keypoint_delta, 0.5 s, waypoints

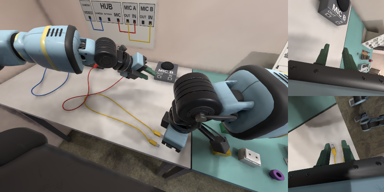R 92 355 124, 0 100 -1, -51 -1 -86, 30. L 24 297 391, 70 64 30, 71 -67 -23, 36. Base. Camera 435, 0 75 66, 100 0 0

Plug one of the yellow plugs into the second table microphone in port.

R462512513497500501499500500 L511504525505492498508495497 B500500500
